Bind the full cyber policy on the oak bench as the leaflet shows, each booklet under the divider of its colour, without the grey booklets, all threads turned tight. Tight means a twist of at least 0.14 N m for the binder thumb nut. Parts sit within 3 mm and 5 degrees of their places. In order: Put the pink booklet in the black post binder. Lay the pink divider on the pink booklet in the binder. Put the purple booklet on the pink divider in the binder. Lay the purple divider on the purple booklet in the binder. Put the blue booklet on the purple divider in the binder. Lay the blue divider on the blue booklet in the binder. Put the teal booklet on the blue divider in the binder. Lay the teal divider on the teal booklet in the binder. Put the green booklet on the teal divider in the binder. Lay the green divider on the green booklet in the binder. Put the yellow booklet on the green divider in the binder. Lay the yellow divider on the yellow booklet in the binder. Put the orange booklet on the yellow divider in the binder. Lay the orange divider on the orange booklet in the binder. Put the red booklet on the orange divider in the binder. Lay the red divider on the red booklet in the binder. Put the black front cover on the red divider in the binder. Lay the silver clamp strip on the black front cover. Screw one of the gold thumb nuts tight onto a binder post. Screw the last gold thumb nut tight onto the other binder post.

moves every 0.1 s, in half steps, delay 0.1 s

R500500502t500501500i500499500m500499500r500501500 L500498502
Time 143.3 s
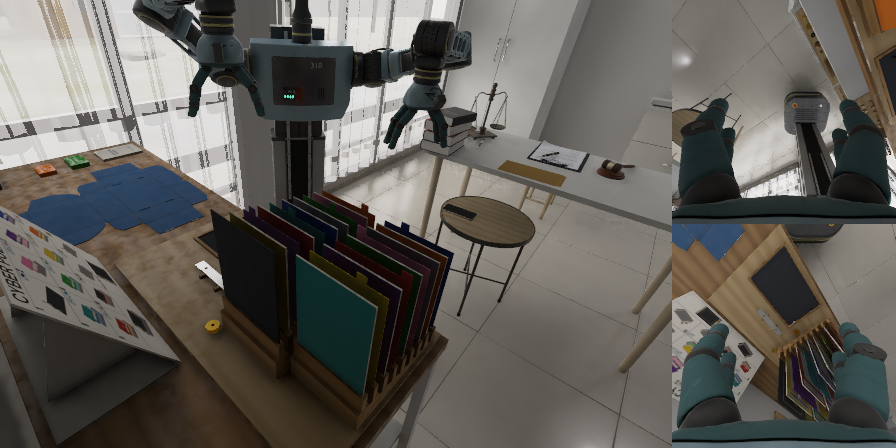C533 R447550430500600500598500520112t519434631i519566631m481566631r481434631e398509488 L552571454500600500402500481112t519566631i519434631m481434631r481566631e585528523

R502498508500496500500t500512500i500488500m500488500r500512500 L499498512
R503498516500488500500 L501498526
R508494534500472500500t500511500i500489500m500489500r500511500 L505498554
R513492553500456500500t500510499i500490499m500490499r500510499 L507498585
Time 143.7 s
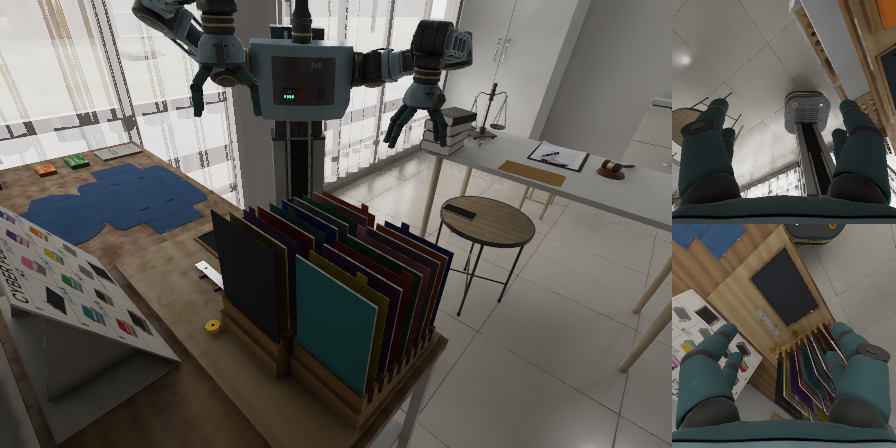C533 R448550431500600500597500524095t519445631i519556632m481556632r481444632e398509488 L552571457500600500402500481112t519566631i519434631m481434631r481566631e586528524

R518490567500442500500t500511500i500490500m500490500r500510500 L510500609
R520490575500436500500t500511500i500489500m500489500r500511500 L511500623
R522490577500432500500t500512500i500489500m500489500r500511500 L513500629
R522490575500432500500t500512500i500489500m500489500r500511500 L513498629
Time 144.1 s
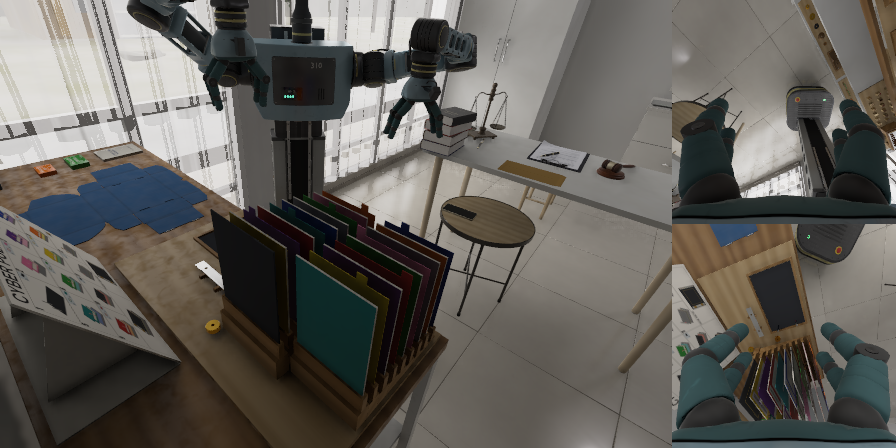C533 R451548443500600499583501555071t519457631i519545631m481545631r481455631e393508490 L554571475500600499402500481112t519566631i519434631m481434631r481566631e594531536

R520490575502432500500t500512500i500489500m500489500r500511500 L511500629
R520490577502432500500t500512500i500489500m500489500r500511500 L511500629
R520490577502430500500t500512500i500488500m500488500r500512500 L511500627
R522490577502430500500t500512500i500488500m500488500r500512500e494494508 L511498625
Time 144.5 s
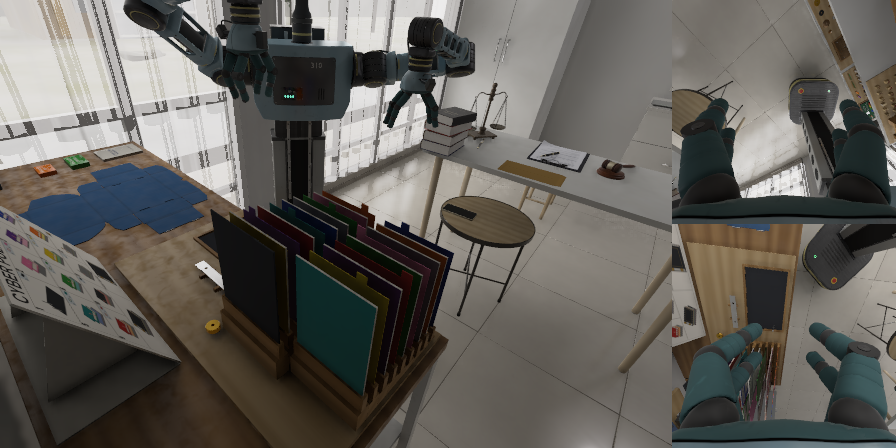C533 R455547456500600499553501585045t519472631i519533632m481533632r481467632e390508492 L557571497500600499402500481112t519566631i519434631m481434631r481566631e601537554

R522490575502432500500t500513500i500487500m500487500r500513500e498494508 L508500605
R520492573502436500500t500511500i500487500m500487500r500513500e498494506 L506500578
R517492561502446498500t500506500i500488500m500488500r500512500 L504500546
R512494545502458498500t500503500i500494500m500494500r500506500 L501500522
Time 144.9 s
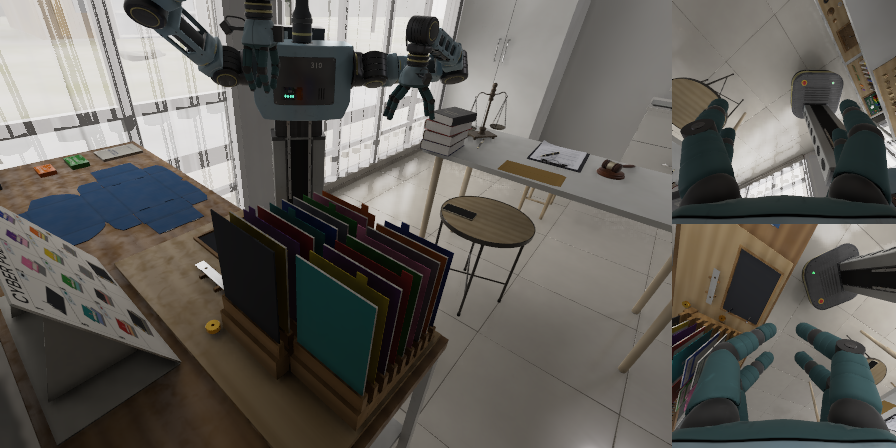C533 R459545469500600499515501599016t519486631i519518632m481518632r481482632e389507494 L559571514500600499402500480112t519566631i519434631m481434631r481566631e602545570

R505496526502474498500t500502499i500497499m500497499r500503499
Rt500501500i500498500m500498500r500502500
L498498504
R498500504500500500500 L498498504
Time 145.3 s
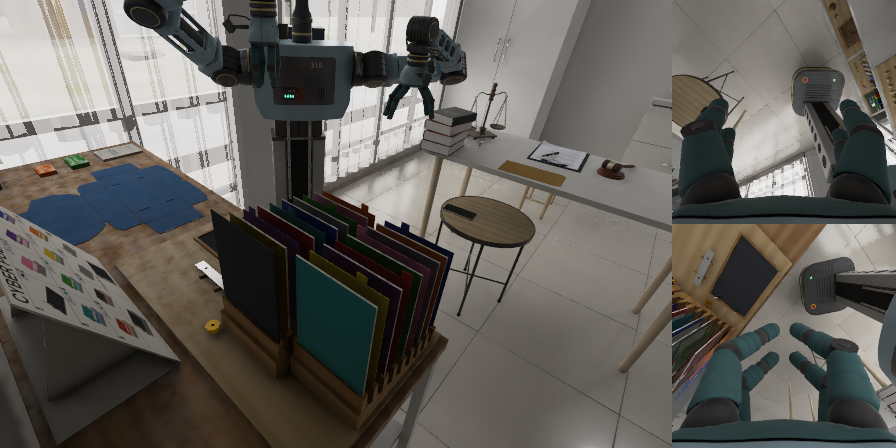C533 R461545473500600500500500600009t519488631i519513631m481513631r481487631e389507494 L559571516500600500402500481112t519566631i519434631m481434631r481566631e602546572

Ri500499500m500499500r500501500
hold
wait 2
R496498502 L496498504
hold
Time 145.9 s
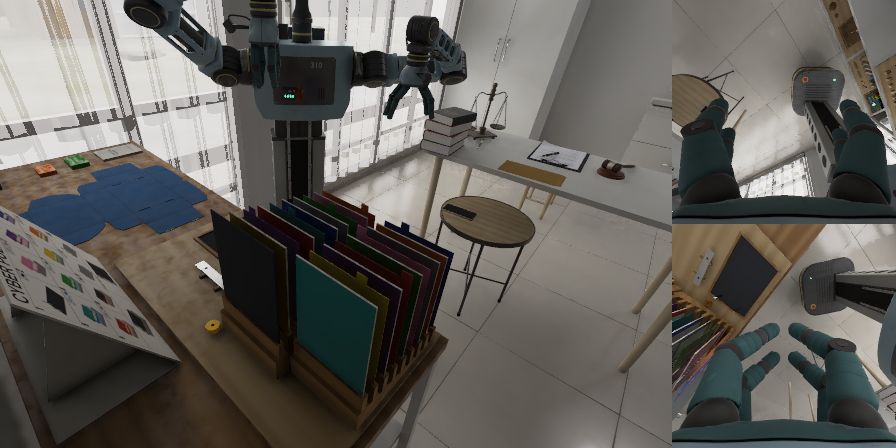C533 R461545473500600500500500600008t519488631i519512632m481512632r481488632e389507494 L559571516500600500402500481112t519566631i519434631m481434631r481566631e602546572

hold
L498498502
hold
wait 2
B503503497
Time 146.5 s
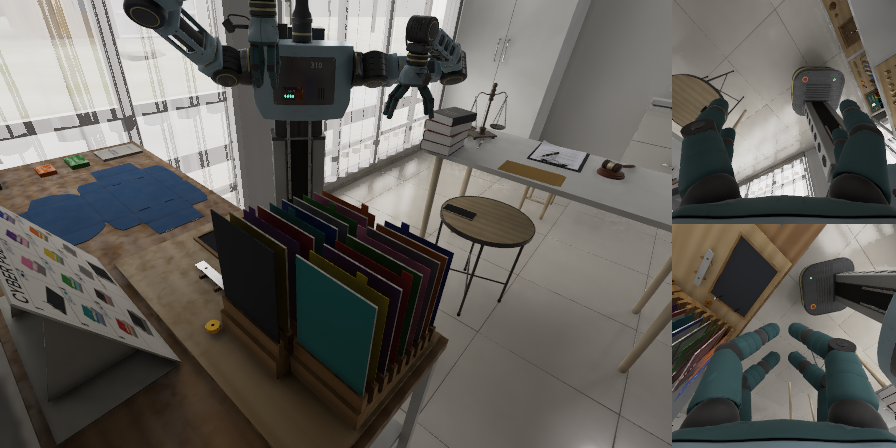C533 R461544473500600500500500600008t519488631i519512632m481512632r481488632e389507494 L559571516500600500402500481112t519566631i519434631m481434631r481566631e602546571

B507509492
B512515487
B516520482
R506500500 B521525476
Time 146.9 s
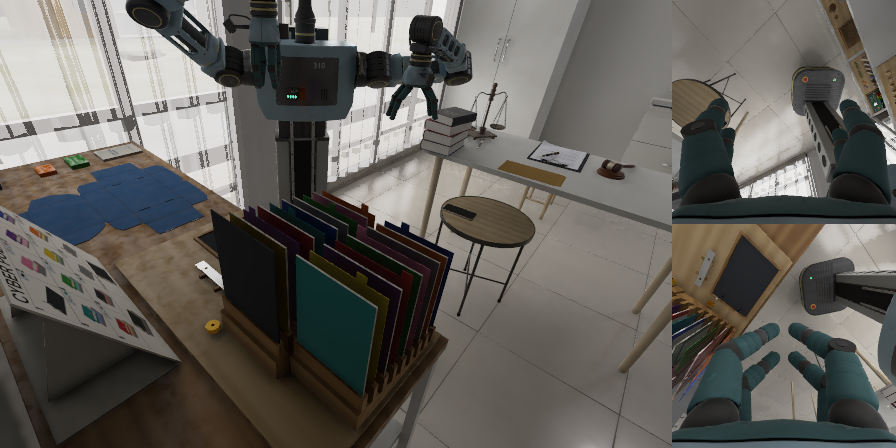C533 R462544471500600500503500600008t519488631i519512632m481512632r481488632e391507494 L562570511500600500401500483112t519566631i519434631m481434631r481566631e605546566

B525530471
B530535467
B533539464
B537543460
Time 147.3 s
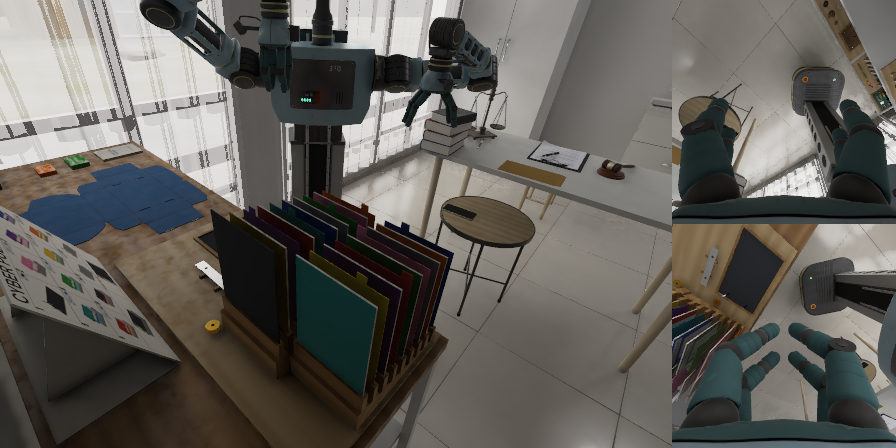C533 R469544464500600500512500599008t519488631i519512632m481512632r481488632e399507492 L572570495500600500400500492112t519566631i519434631m481434631r481566631e619546547

B540546456
B542549454
B544551452
B546553450
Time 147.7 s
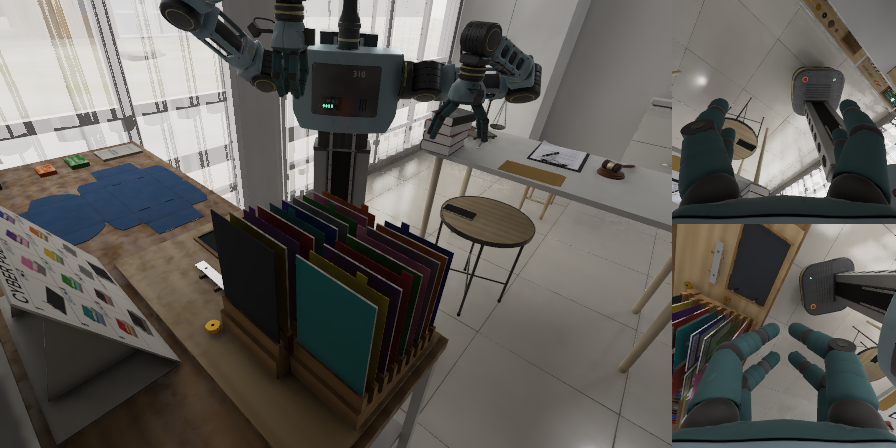C533 R479545451500600500525500597008t519488631i519512632m481512632r481488632e412507489 L584571468500600500400500505112t519566631i519434631m481434631r481566631e637546515

B547554448
B548555448
B548555448
B547554449
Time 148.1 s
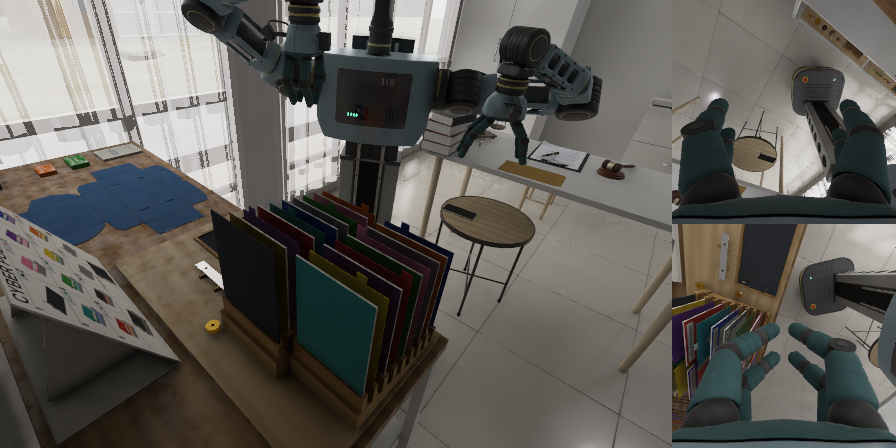C533 R487544435500600500539500592008t519488631i519512632m481512632r481488632e427507483 L594571435500600500402500521112t519566631i519434631m481434631r481566631e653546474

B546552450
B544551451
B542549453
B540546456
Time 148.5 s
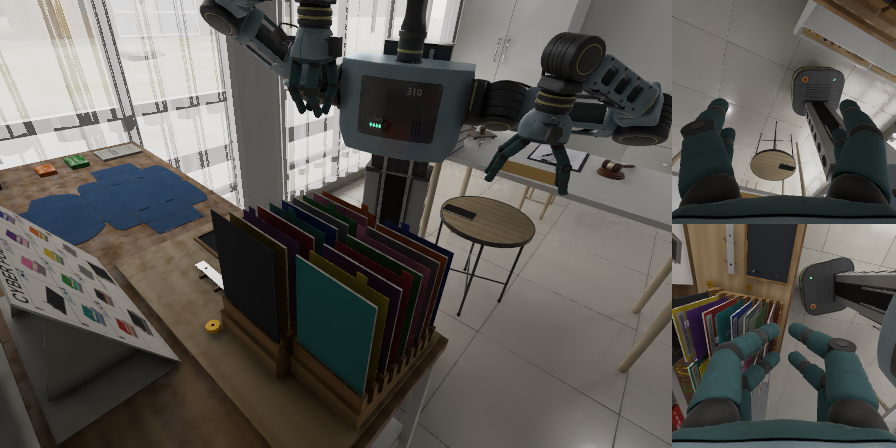C533 R492545419500600500553500585008t519488631i519512632m481512632r481488632e440507475 L598571403500600500406500535112t519566631i519434631m481434631r481566631e663546432

B537543460
B533539464
B529535467
B526530471
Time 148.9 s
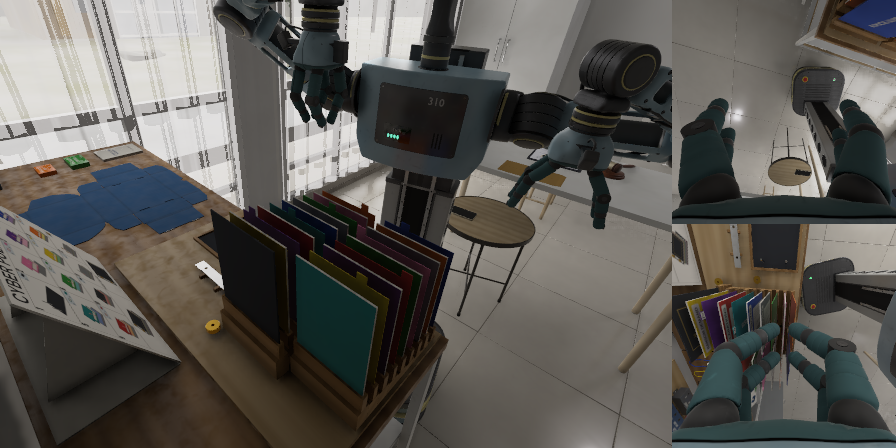C533 R495545405500600500562500578008t519488631i519512632m481512632r481488632e450507467 L598571377500600500411500546112t519566631i519434631m481434631r481566631e666546397

B521526476
B516520482
B512515487
B508509492
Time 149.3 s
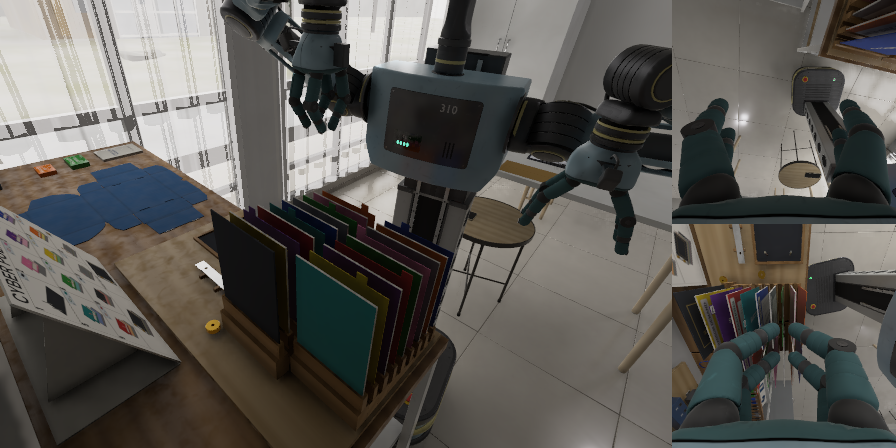C533 R496545397500600500567500574008t519488631i519512632m481512632r481488632e456507462 L597571362500600500415500552112t519566631i519434631m481434631r481566631e666546376

hold
hold
hold
hold
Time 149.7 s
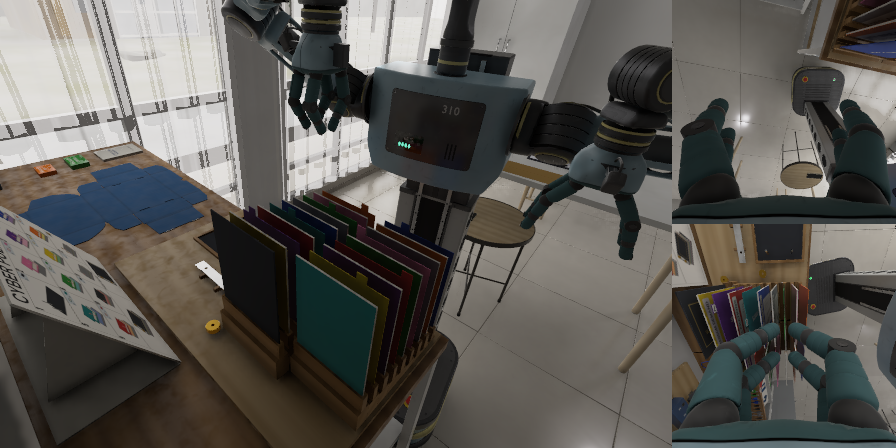C533 R495544397500600500568500573008t519488631i519512632m481512632r481488632e457507461 L596571361500600500415500553112t519566631i519434631m481434631r481566631e665546372

hold
hold
hold
hold
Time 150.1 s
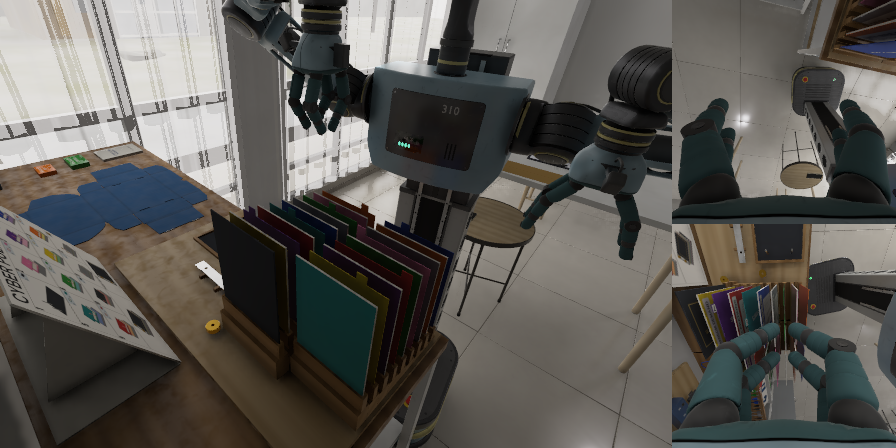C533 R495545396500600500568500573008t519488631i519512632m481512632r481488632e457507460 L596571360500600500415500553112t519566631i519434631m481434631r481566631e665546372

hold
R500504504 L500504504
R500518502e500518498 L500518502e500518500
R500538502e500536498 L500538502e500536500
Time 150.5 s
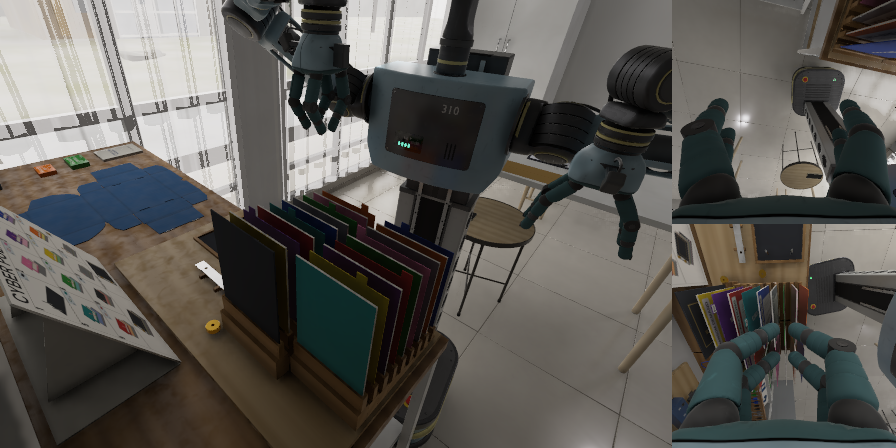C533 R495545397500600500568500573008t519488631i519512632m481512632r481488632e457507460 L596571361500600500415500553112t519566631i519434631m481434631r481566631e665546372

R500554502e498552498 L500552502e500550500
R500560502e498554500 L500558502e502554502
R500556502e498552500 L500554502e500552500
R500546504e500548500 L500546502e498548498
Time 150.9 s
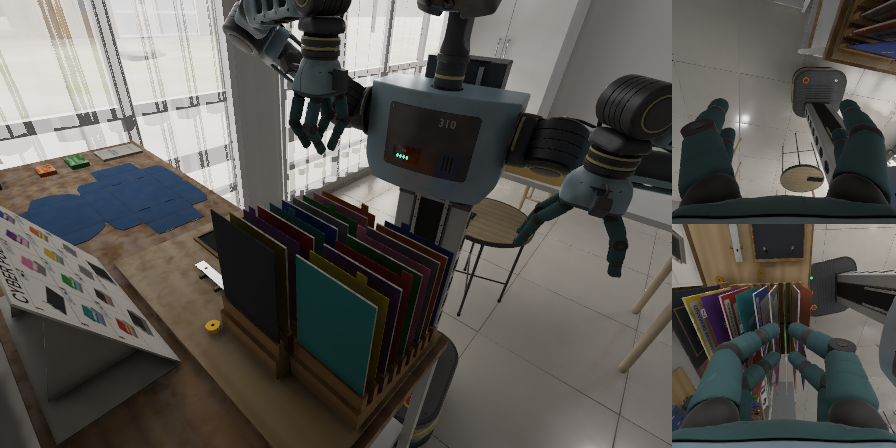C533 R495554396500600500568500573008t519488631i519512632m481512632r481488632e456515460 L596581361500600500415500553112t519566631i519434631m481434631r481566631e666553372

R500528504e504540498 L500528502e496538496
hold
hold
L500500504
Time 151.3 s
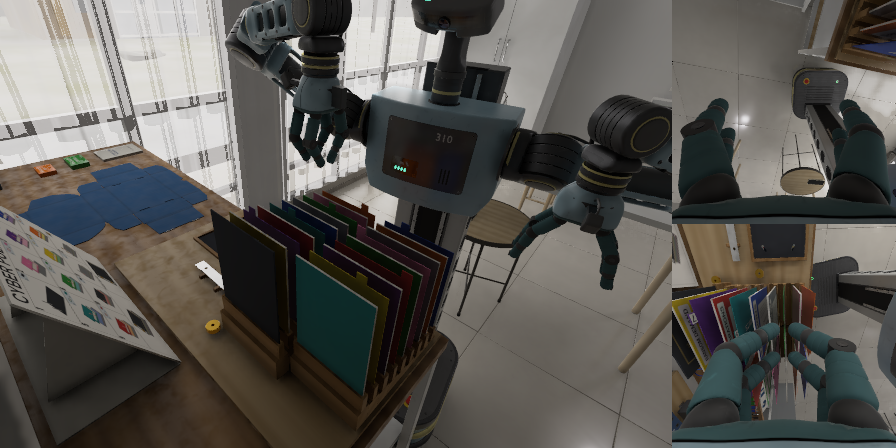C533 R495559396500600500568500573008t519488631i519512632m481512632r481488632e457522460 L596585361500600500415500553112t519566631i519434631m481434631r481566631e665561372

hold
hold
R500502504
R503512510498500502500
R507526518496498504500
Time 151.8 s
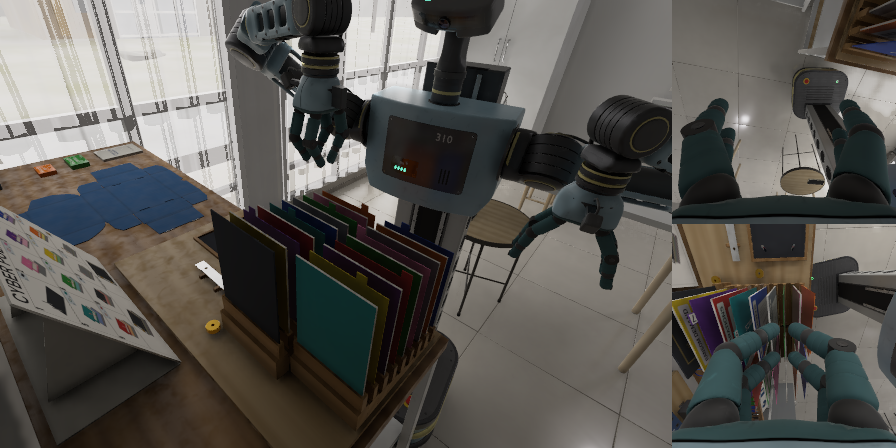C533 R495559397500600500568500573008t519488631i519512632m481512632r481488632e457522460 L596585361500600500415500553112t519566631i519434631m481434631r481566631e665561372

R512550531492498508500
R516570541489498509500
R518582535489498509500
R517582523
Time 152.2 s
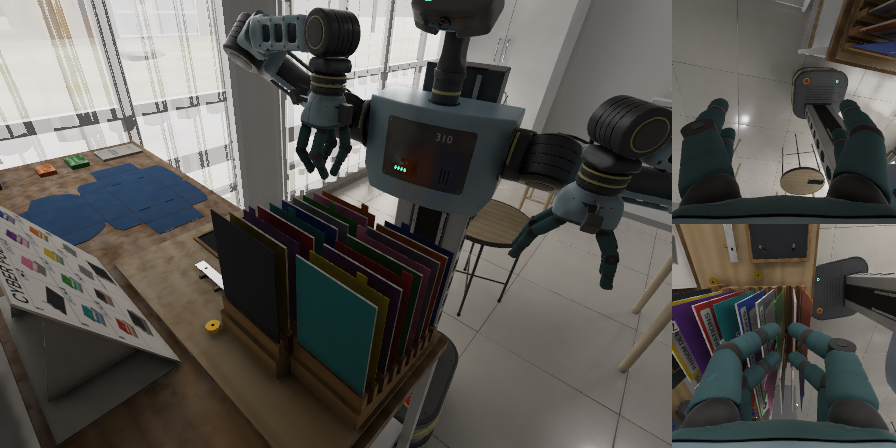C533 R498569401495600495567507574008t519488631i519512632m481512632r481488632e454524464 L596585361500600500415500553112t519566631i519434631m481434631r481566631e665561372

R514572509496498504500
R510558503
R504544500e498506494
R502534502
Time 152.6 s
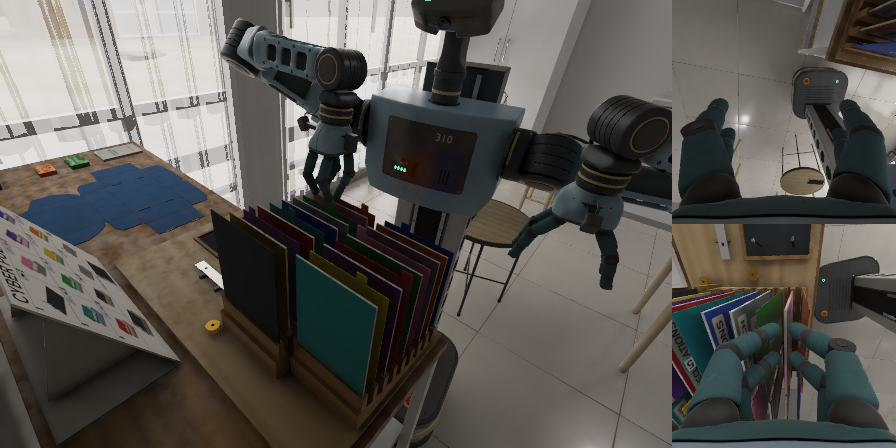C533 R500581403492599492566511574008t519488631i519512632m481512632r481488632e452527464 L596585361500600500415500553112t519566631i519434631m481434631r481566631e665561372

R500524504
R500516504
hold
hold
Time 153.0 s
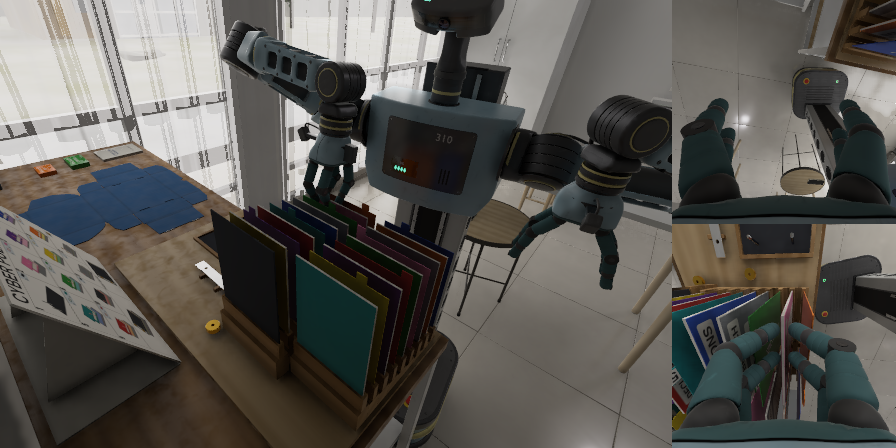C533 R500586403493599492566511574008t519488631i519512632m481512632r481488632e452528463 L596585361500600500415500553112t519566631i519434631m481434631r481566631e665561372

R500500502
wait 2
Rt500506500i500494500m500494500r500506500
hold
Rt500506500i500494500m500494500r500506500
Rt500505498i500493497m500493497r500507497
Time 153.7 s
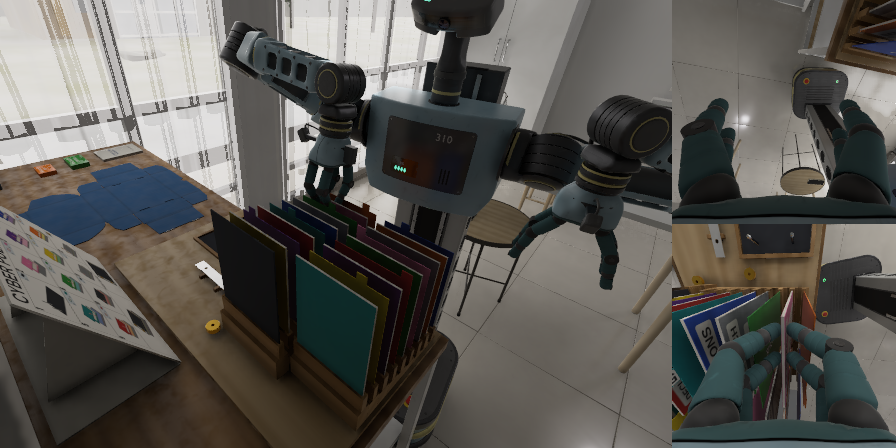C533 R500586403493599492566511574002t519491632i519509632m481509632r481491632e452528463 L596585361500600500415500553112t519566631i519434631m481434631r481566631e665561372

Rt500514492i500479488m500479488r500520488
Rt500522486i500468477m500468477r500531478
R500494502500500498500t500524485i500465474m500465474r500534475
R500484502502500498500t500523485i500466475m500466475
R500466504504500496500
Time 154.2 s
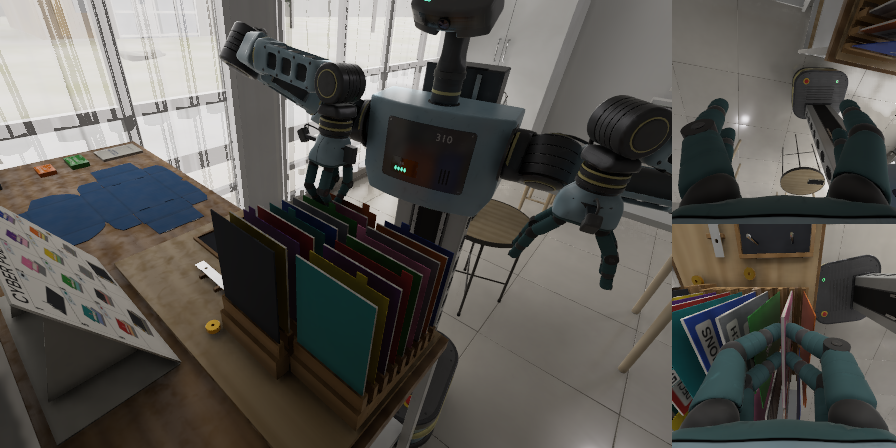C533 R500585403493599492566510574000t519494631i519507631m481507631r481493631e452528463 L596585361500600500415500553112t519566631i519434631m481434631r481566631e665561372

R498444504504500496500
R487434513502500492500
R468436530499500488500
R443450551495500486500
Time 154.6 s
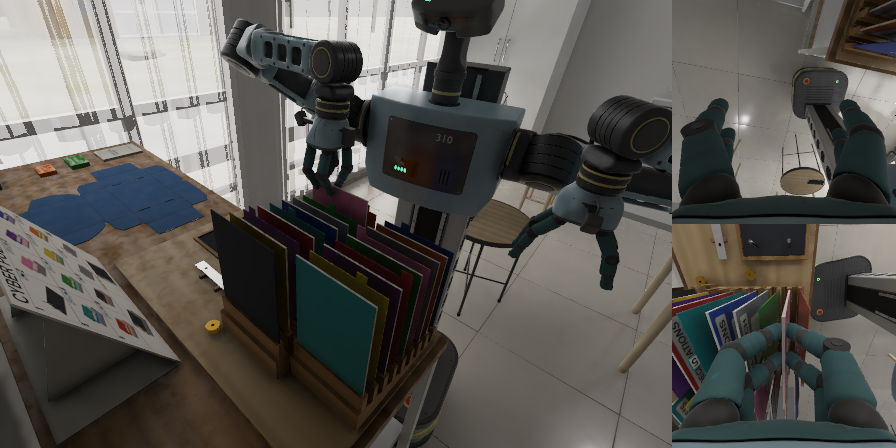C533 R499576404497600494567506574000t519494630i519507631m481507631r481493631e452527465 L596586361500600500415500553112t519566631i519434631m481434631r481566631e665561372

R420464574489500483500
R405474587485500481500
R397480593483500479500
R397480595483500479500
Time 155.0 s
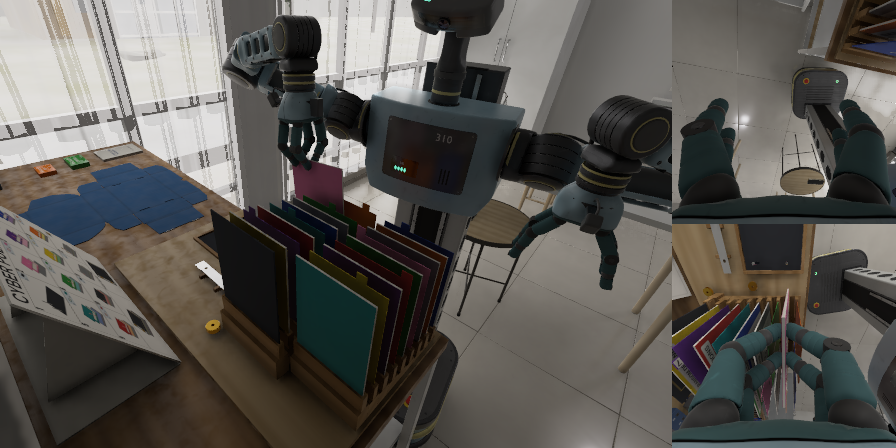C533 R485570416508599487567505574000t519494630i519507631m481507631r481493631e447537483 L596585361500600500415500553112t519566631i519434631m481434631r481566631e665561372

R397482593483500481500
R399482593483500481500
R401482593483502481500
R409488583485504477500
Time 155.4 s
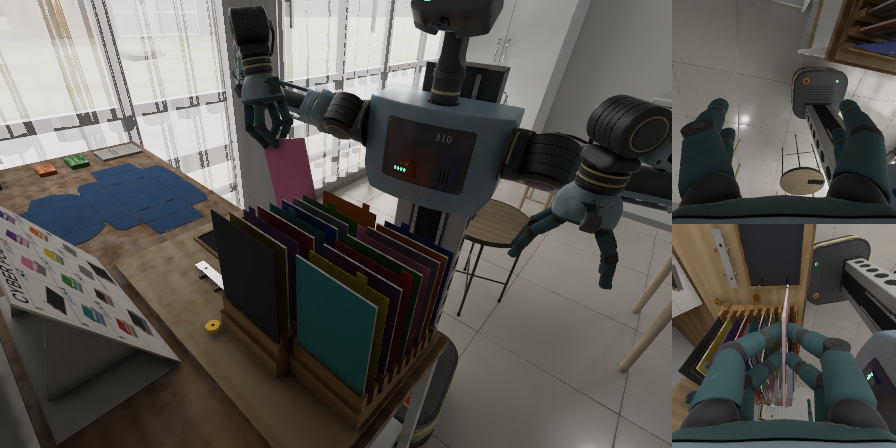C533 R467566432521595475568504573000t519494630i519507631m481507631r481493631e448557504 L596585361500600500415500553112t519566631i519434631m481434631r481566631e665561372

R422500568491508473500e524556535
R443514547500512470500t500522487e517542523
R462526528506516466500e511532513
R475536515510518462500
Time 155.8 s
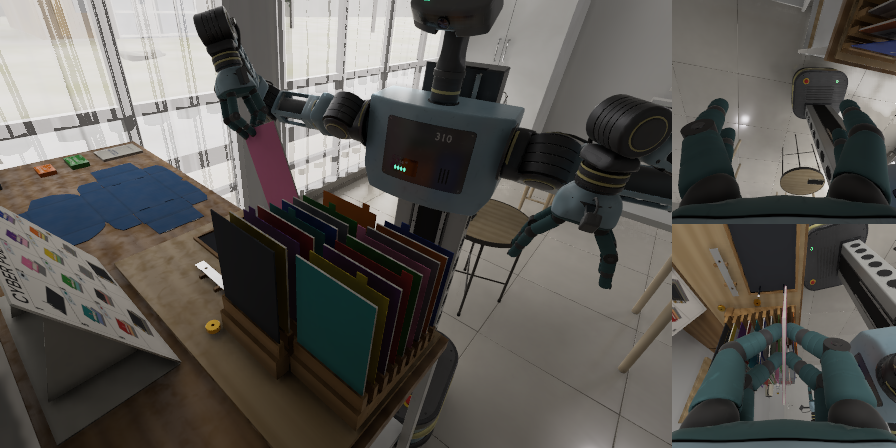C533 R455566443535588469572496570000t519494630i519507631m481507631r481493631e453568513 L596585361500600500415500553112t519566631i519434631m481434631r481566631e665561372

R481540509510520460500
R484540507512520461500
R484540507512522461500
R485540509512522461500
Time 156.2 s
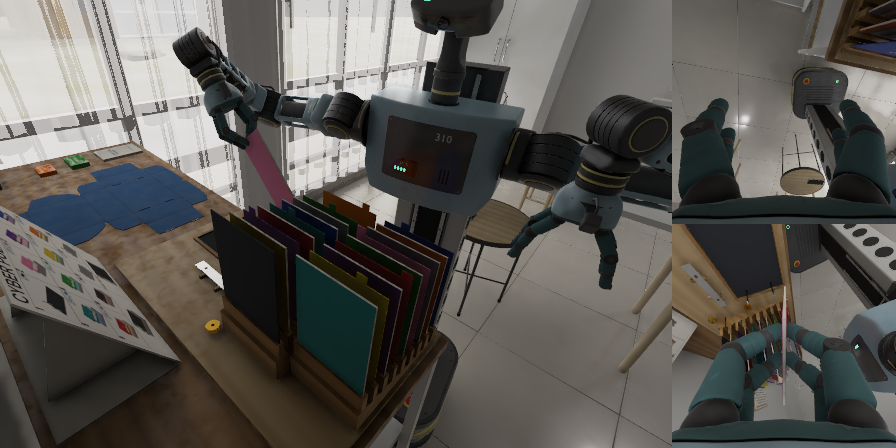C533 R451573444552580469576474560000t519494630i519507631m481507631r481493631e455572515 L596585361500600500415500553112t519566631i519434631m481434631r481566631e665561372

R485540509510522460500
R485540509510522460500
R486540507510520460500
R486542507512520461500
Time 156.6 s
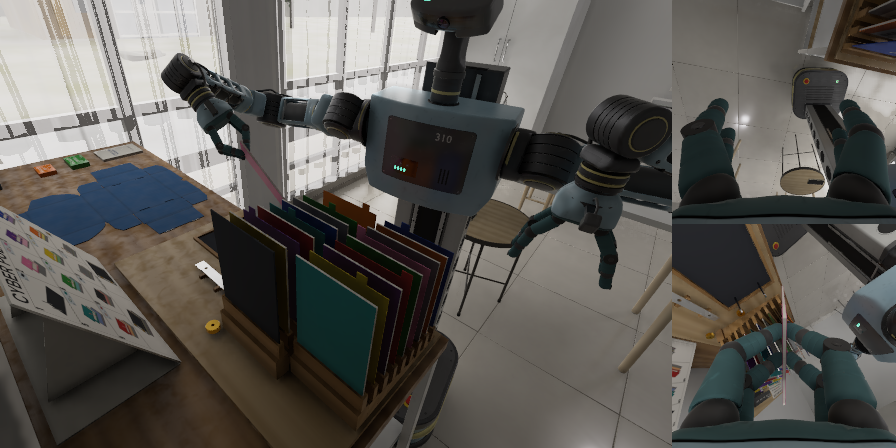C533 R449580445566567466573451547000t519494630i519507631m481507631r481493631e457575517 L596585361500600500415500553112t519566631i519434631m481434631r481566631e665561372

R485540509510520460500e508512506
R485540509510522460500
R485540509510522460500
R485542509512522461500e506494508
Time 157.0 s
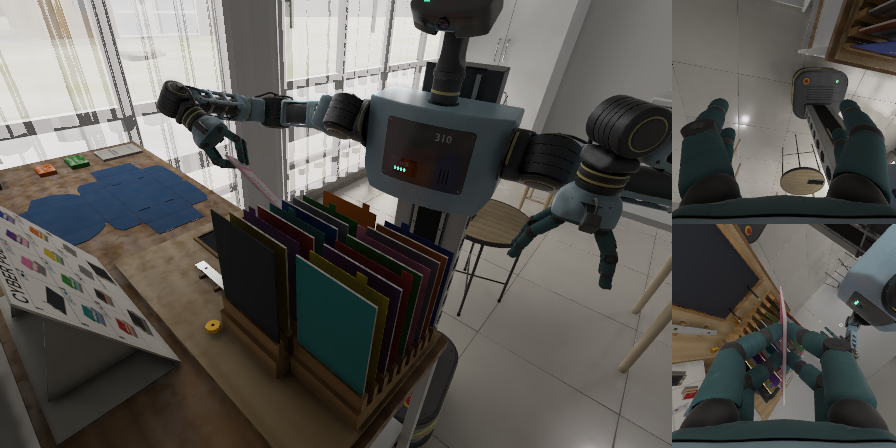C533 R446587446576551461564431535000t519494630i519507631m481507631r481493631e458576519 L596585361500600500415500553112t519566631i519434631m481434631r481566631e665561372

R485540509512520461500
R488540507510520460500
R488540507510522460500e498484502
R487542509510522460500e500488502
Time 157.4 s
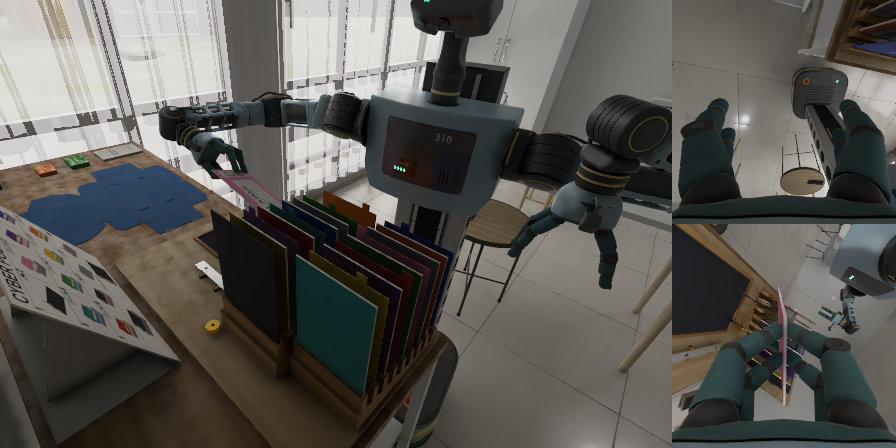C533 R443594448582534454548415523000t519494630i519507631m481507631r481493631e459575520 L596585361500600500415500553112t519566631i519434631m481434631r481566631e665561372

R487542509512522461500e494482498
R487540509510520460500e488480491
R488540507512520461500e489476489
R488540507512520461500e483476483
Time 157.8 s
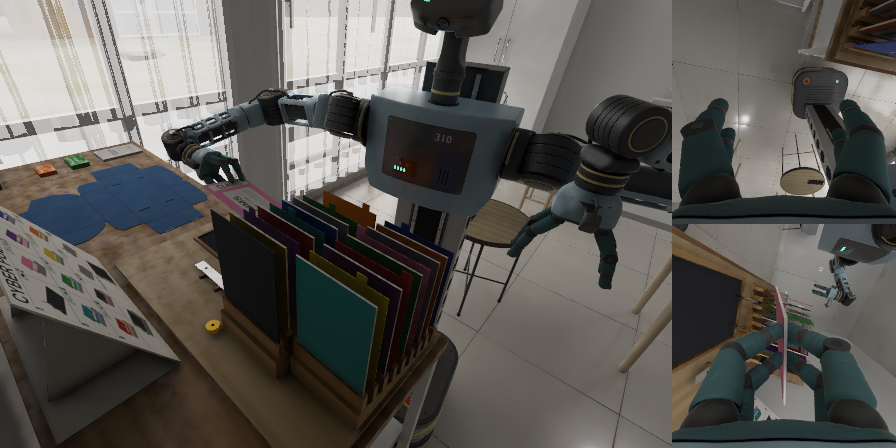C533 R441602449582517445528405512000t519494630i519507631m481507631r481493631e458572519 L596585361500600500415500553112t519566631i519434631m481434631r481566631e665561372

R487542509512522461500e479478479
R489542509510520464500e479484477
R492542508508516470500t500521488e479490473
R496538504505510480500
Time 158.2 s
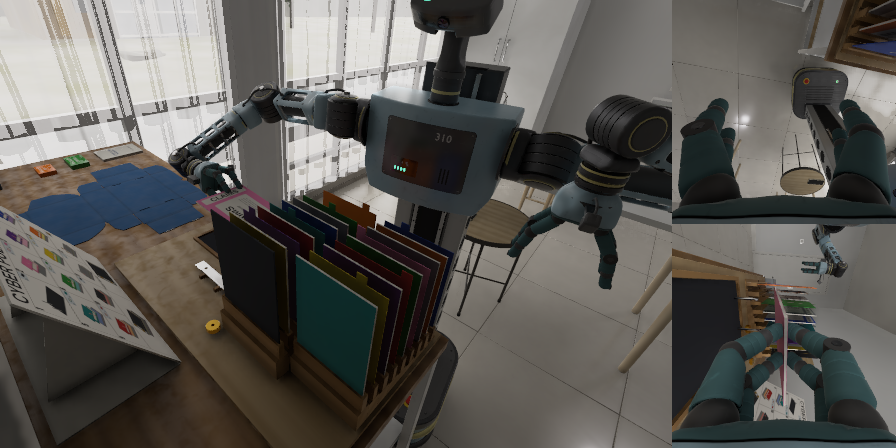C533 R438609450577502436505400503000t519494630i519507631m481507631r481494631e455568516 L596585361500600500415500553112t519566631i519434631m481434631r481566631e665561372

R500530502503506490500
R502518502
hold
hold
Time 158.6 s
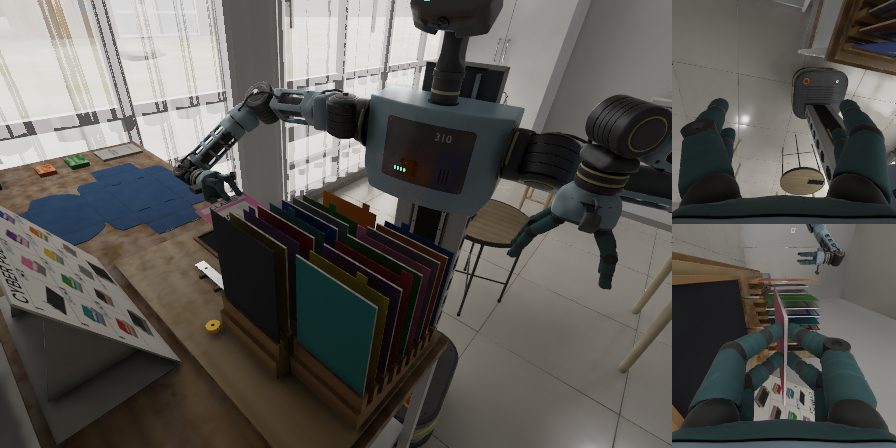C533 R437614450574498433499400501000t519494630i519507631m481507631r481494631e452568512 L596585361500600500415500553112t519566631i519434631m481434631r481566631e665561372

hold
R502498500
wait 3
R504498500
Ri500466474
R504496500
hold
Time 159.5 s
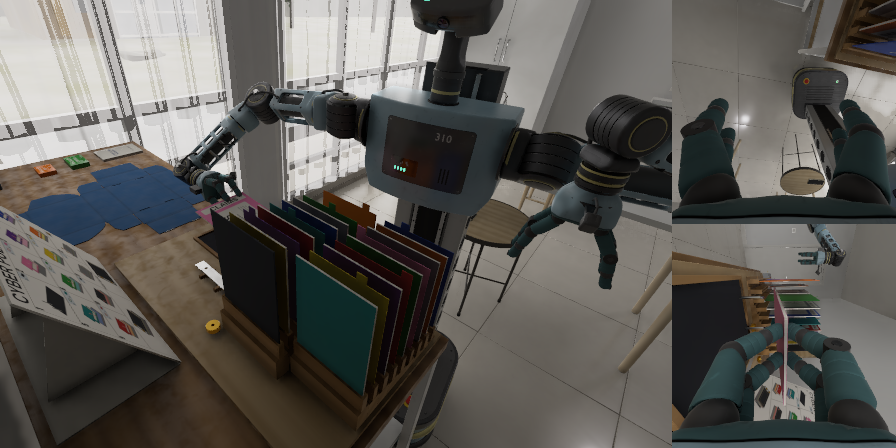C533 R438614450574499433499400501000t519494630i519507631m481507631r481494631e452568512 L596585361500600500415500553112t519566631i519434631m481434631r481566631e665561372

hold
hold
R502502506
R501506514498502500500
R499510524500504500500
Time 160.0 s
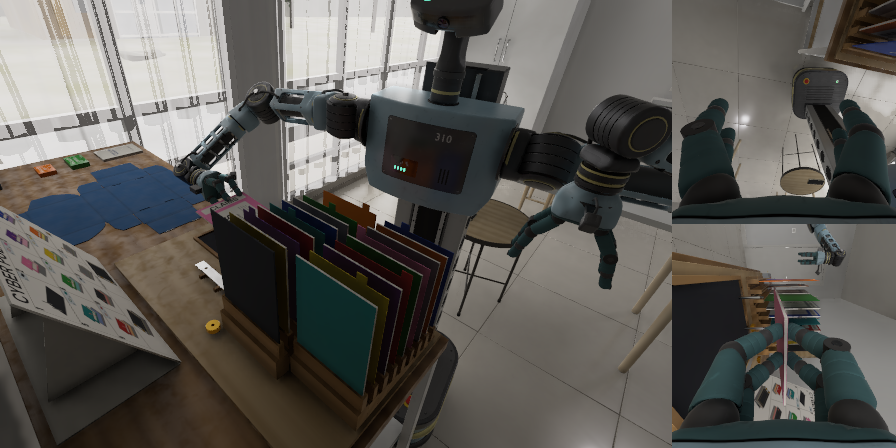C533 R438614450574499433499400501000t519494630i519507631m481507631r481494631e452568512 L596585361500600500415500553112t519566631i519434631m481434631r481566631e665561372

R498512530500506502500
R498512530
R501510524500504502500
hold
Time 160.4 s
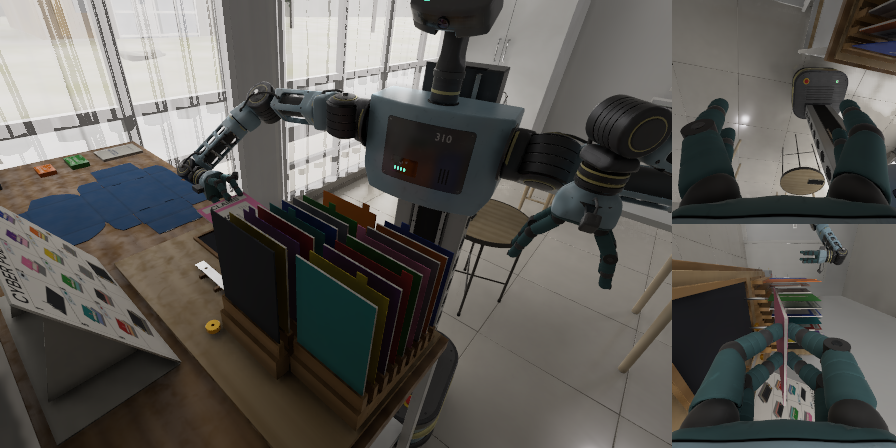C533 R437616455572499431500400501000t519494630i519507631m481507631r481494631e453568513 L596585361500600500415500553112t519566631i519434631m481434631r481566631e665561372

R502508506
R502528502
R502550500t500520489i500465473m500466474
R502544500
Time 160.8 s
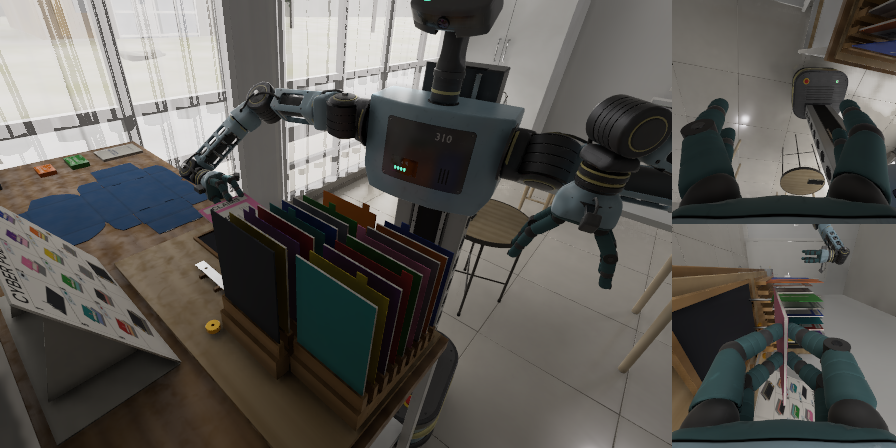C533 R437619456572500430500400501000t519494630i519507631m481507631r481494631e452568512 L596585361500600500415500553112t519566631i519434631m481434631r481566631e665561372

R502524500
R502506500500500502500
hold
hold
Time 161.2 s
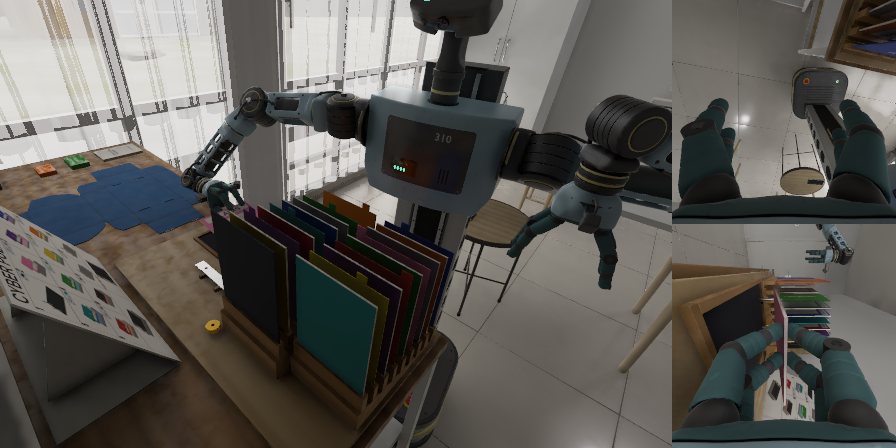C533 R437625456572500430500400501000t519494630i519507631m481507631r481494631e449570507 L596585361500600500415500553112t519566631i519434631m481434631r481566631e665561372

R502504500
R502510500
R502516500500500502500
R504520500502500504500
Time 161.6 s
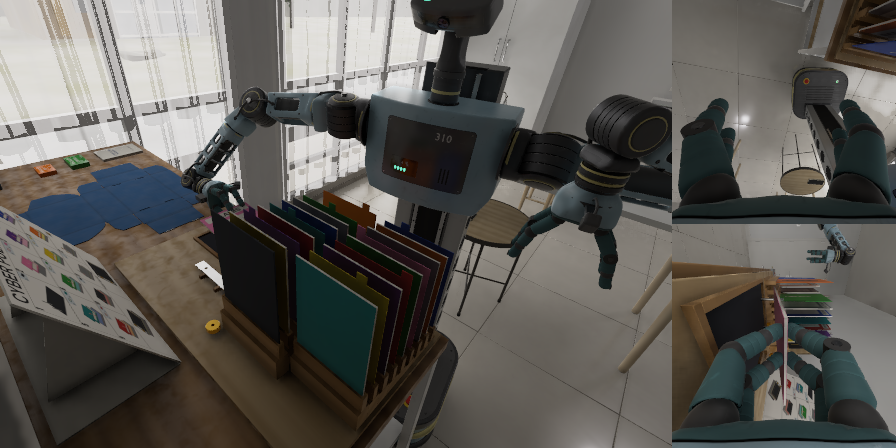C533 R437625456572500430501400501000t519494630i519507631m481507631r481494631e449570506 L596585361500600500415500553112t519566631i519434631m481434631r481566631e665561372

R504516500506500506500
R504510500508500508500
R502506500508500508500
R502504498506500506500
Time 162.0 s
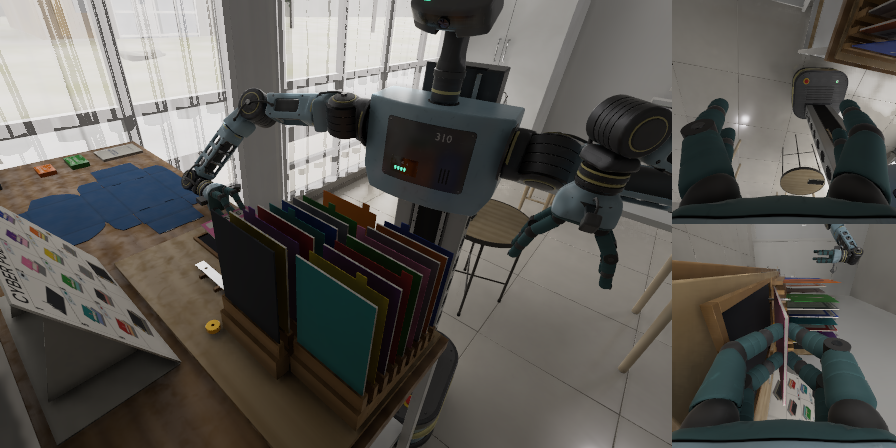C533 R437628456572505431504400498000t519494630i519508631m481507631r481494631e449570506 L596585361500600500415500553112t519566631i519434631m481434631r481566631e665561372

hold
hold
hold
R502500500t500515492i500472481m500472482r500526483
